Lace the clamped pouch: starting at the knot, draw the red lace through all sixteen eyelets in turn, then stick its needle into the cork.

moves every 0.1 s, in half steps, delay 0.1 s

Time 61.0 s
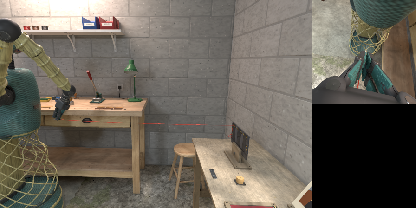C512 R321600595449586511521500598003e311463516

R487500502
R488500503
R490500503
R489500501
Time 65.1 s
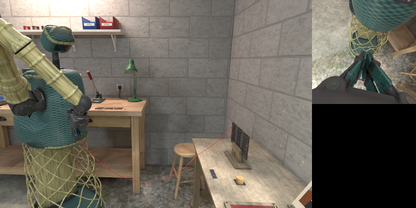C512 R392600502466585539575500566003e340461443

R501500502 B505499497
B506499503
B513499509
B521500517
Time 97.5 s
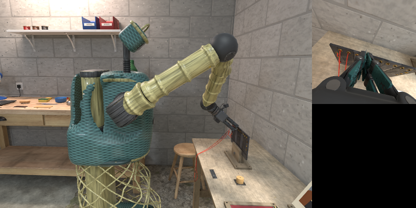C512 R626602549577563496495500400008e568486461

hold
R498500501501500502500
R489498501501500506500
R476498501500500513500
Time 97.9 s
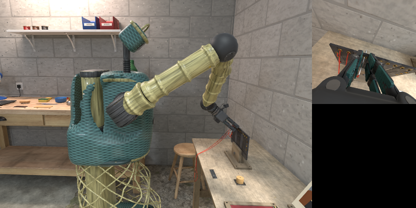C512 R625602549577564496495500400018e568486461

R462506501501500524500e493496481
R453520500502502532500e498506474
R458528500503502534500e503512479
R468532502501500530500e507516483
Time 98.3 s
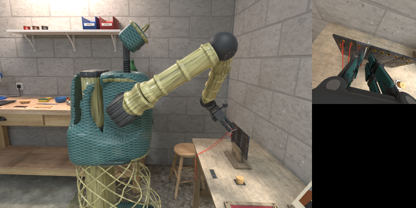C512 R617604549563578496494500400018e567486456

R483532502501498520500e512520492
R500528500500500509500e513518498
R504514500
hold
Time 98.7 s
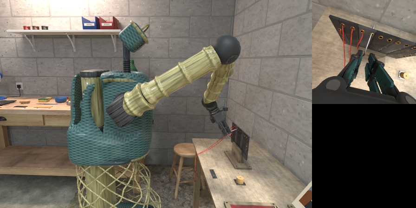C512 R614611549553585497494500400018e569490456

R498500501
hold
hold
hold
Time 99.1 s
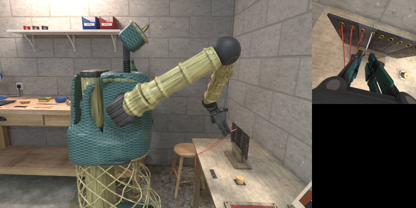C512 R614611549553585497494500400018e569490456

R504498503500504500500
R508496507500508500500
R507498505
R503498501500502500482
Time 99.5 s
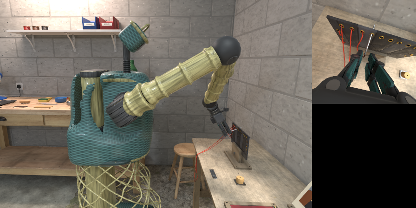C512 R615611550553585495490500400018e569490458

hold
hold
hold
R501498502501500502500
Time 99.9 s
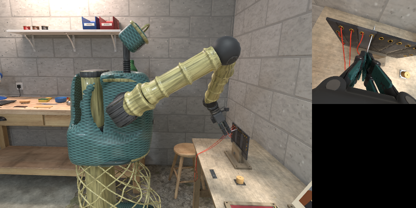C512 R615610550553585495490500401003e569490458

R500490500502498517500
R501478497502496532500e498512459
R510472497504496540500e504526449
R520472495503496543500e511538454
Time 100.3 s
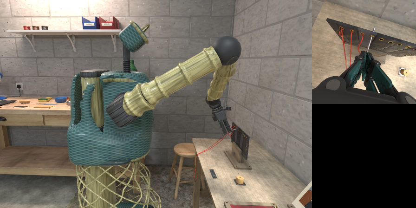C512 R616607549538592497492500400003e569492451

R527476496502496541500e517544467
R530480499504498536500e519546480
R530486499502498528500e518540491
R525494497500498518500
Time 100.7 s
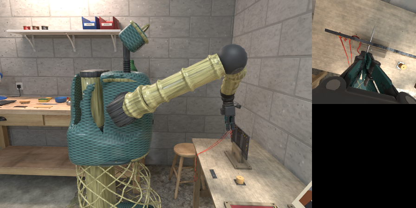C512 R622602549510599500494500400003e573502446

R515498499500500509500
R507498501501500502500
hold
R502500499499500498512
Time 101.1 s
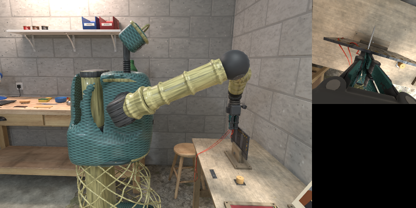C512 R624602548504600500495500400003e574504446

hold
hold
hold
hold
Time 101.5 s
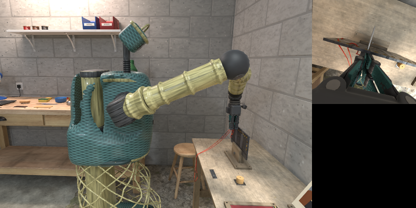C512 R625602548504600500494500400004e574503446

hold
R498496501
R494476501
R494456501
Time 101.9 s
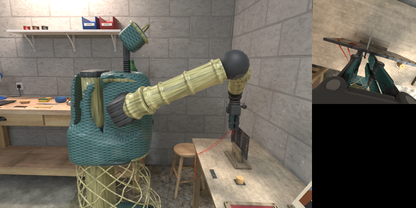C512 R625601548504600500494500400018e574502446

R515456499501500497500
R546466498500500496500e501498502
R576484496500500491500e511512513
R588502497500500491500e514518520
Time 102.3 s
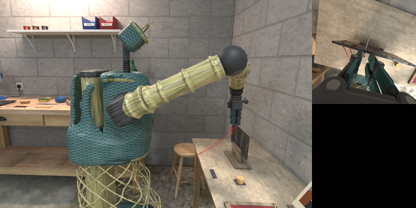C512 R631593548507600500495500400018e573501447

R562520499499500494500e515522517
R527536500499500494500e512520510
R502544499e508516503
R491538500
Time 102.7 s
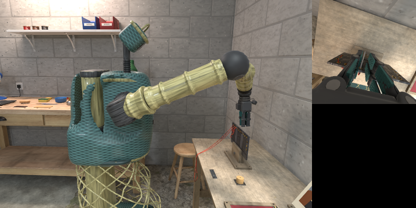C512 R642598547512599499494500400018e576506449

R494522501
hold
R498500501
hold
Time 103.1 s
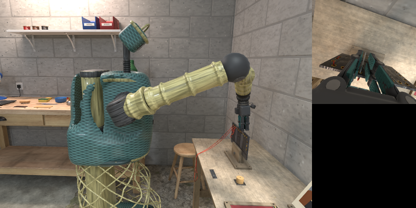C512 R641602547512599499494500400018e576506449

R498500501500500500490
R496500500
R493500499
R493500499
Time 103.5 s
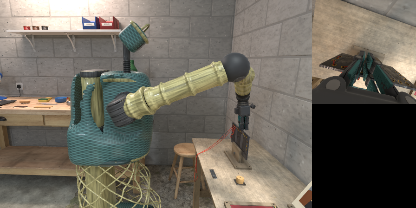C512 R640603547512599500494500400006e576506449

R496500500500500500494
hold
hold
hold
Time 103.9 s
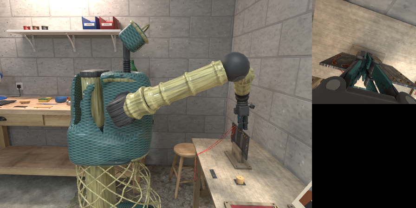C512 R639603547512599500494500400003e576506449

R500500500499500498500
R504500500498500492500
R512500501499500485500
R524502499499500476500
R539502494497506470500e494478514
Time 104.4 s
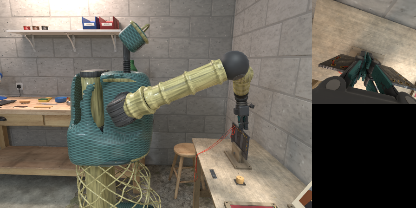C512 R641603547520598499494500400003e575502450

R561494479492538466500e492466544
R576486461489572463500e493458577
R568482453484590468500e499470598
R552486452483598475500e506488608
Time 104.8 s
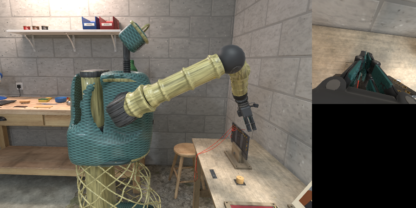C512 R655601541540590481459499409003e574496464

R537492453482602482500e513510609
R524496457483604488500e518532600
R508496467485606492500e522552587
R496498478489606496500e526564572
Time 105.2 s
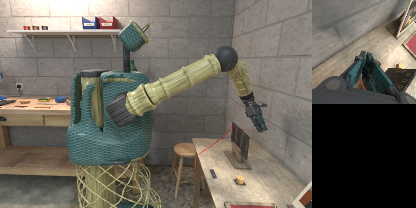C512 R662599531520581446407499464003e578502484

R485500492493606499500e526570558
R477500507496604500500e525574543
R470500517496606502500e522572527
R467500523499606503500e521562506
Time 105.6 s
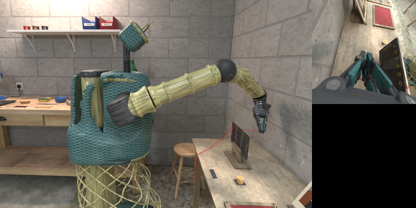C512 R658599530475579444409501542003e583517493

R467502529501606502500e516548483
R469504533502606499500e512528461
R470506535502600499500e507508441
R472502534504590498500
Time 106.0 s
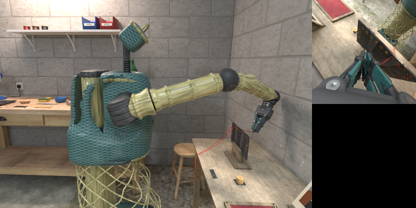C512 R652600537444580478465502594003e585523486

R468500525504564498500
R467496514502536499500
R478498509503516501500
hold
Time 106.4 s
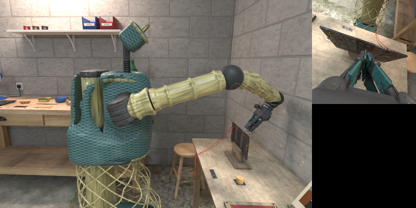C512 R645600541442581502505501600003e584517476

hold
hold
R498498501
hold
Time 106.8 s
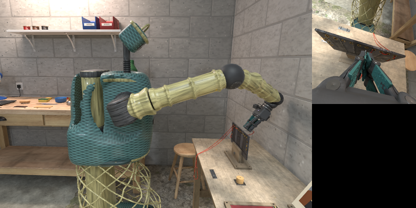C512 R645600542441581504506500600003e584517476

hold
hold
R497500499499500498500
R494500501498500496500
R489498501
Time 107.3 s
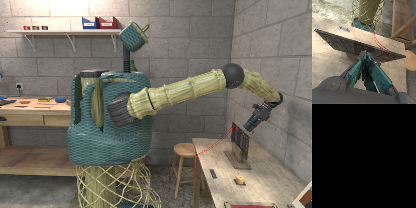C512 R644600542442581503506500600003e583516475

R487500502501500502500
R489500501501500506500
R489502501501500511500
R487504502502500517500
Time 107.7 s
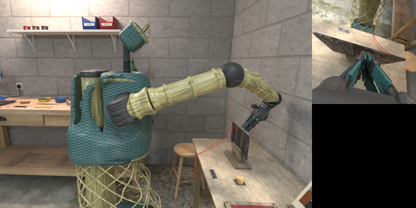C512 R642600542439579504506500600003e584516475

R489504501501500520500
R489504501502500521500
R487502502501500524500
R487502502501500524500e513546509
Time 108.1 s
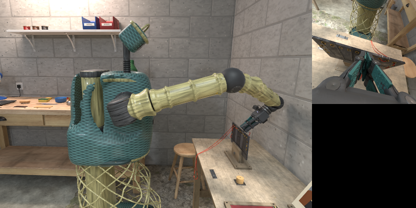C512 R639601542427568505506500600003e586524477

R494502501501498515500
hold
hold
hold
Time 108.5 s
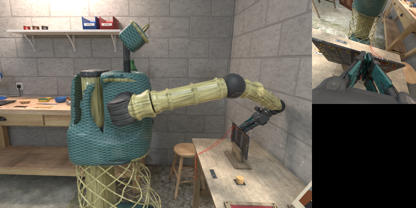C512 R638601542422563504505500600003e587528478

R500500500500500500512
hold
hold
hold
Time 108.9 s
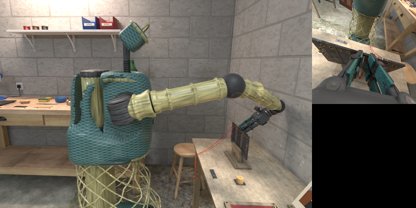C512 R638601542422563504505500600018e587528478

hold
R511498499499502494500
R523498498497502486500
R535508499498500474500
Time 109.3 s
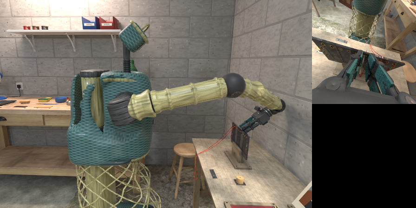C512 R641601542426567504506500600018e587527478

R544522499499500465500
R541528498499500465500
R532532498499500470500
R515532499499500480500
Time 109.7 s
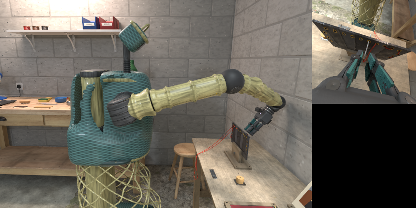C512 R650607541443582503506500600018e586522479

R500526500499500489500
R496514500
R497504499
hold
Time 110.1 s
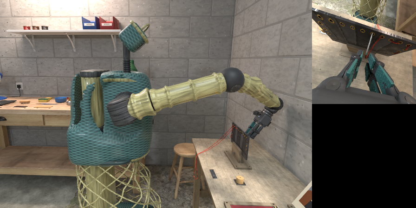C512 R650611541447585503506500600018e585521478

hold
R499498503
R497496504501498502482
hold
R500500500500500500500
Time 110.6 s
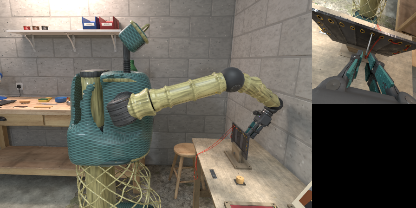C512 R649611542447585503505500600013e585521478

R500500500
R498498501500500496500
R498488501498500483500e488464479
R496476500498500468500
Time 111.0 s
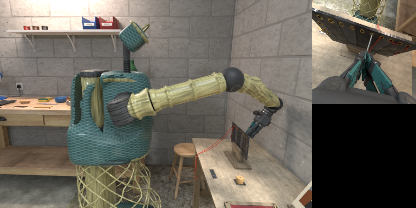C512 R649611542449586503505500600003e584518476

R488468499498500459500
R480468501499502456500
R472474502499502461500
R468478502499500465500
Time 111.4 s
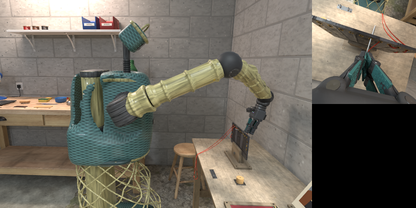C512 R646605542477597501506500600003e575496470

R470486501498500474500e461436488
R472492502500500482500
R483498502
R491498500
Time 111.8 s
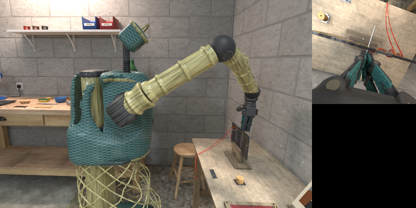C512 R640602542496600501506500600003e568485468

hold
R498500501500500500512
hold
hold
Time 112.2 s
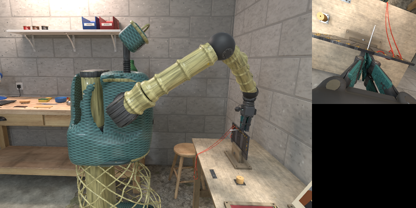C512 R639602542496600501506500600016e568485468

hold
R502496499
R506476499
R506456499
